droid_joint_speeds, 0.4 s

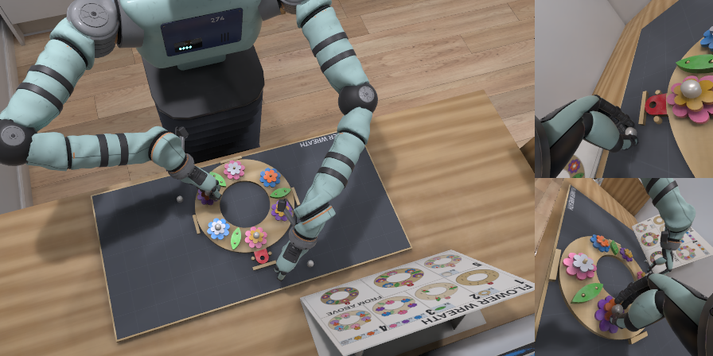R joints 85 61 -97 131 49 -54 82, 397 -85 56, 0 0 -100, 71 70 0, 16, tips 12 25 105, 20 53 106, 5 54 105. L joints 73 31 -65 64 86 -53 14, 634 44 29, 0 0 -100, -71 71 0, 11, tips 12 -26 105, 20 -49 107, 6 -50 106. Torso joints 227. Base. Camera 848 -120 1128, -38 17 -91, 30 95 5

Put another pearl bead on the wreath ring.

[0.01, 0.01, 0.00, 0.02, 0.02, -0.01, 0.00, 0.68, 0.000, -0.004, 0.000, 0.000, 0.005, -0.001, 0.000, 0.004, 0.000, 0.01, 0.00, 0.00, 0.01, 0.00, -0.01, 0.01, 1.00, 0.002, -0.016, -0.006, -0.001, 0.006, -0.004, 0.000, 0.000, 0.000, 0.000, 0.000, 0.000, 0.000]
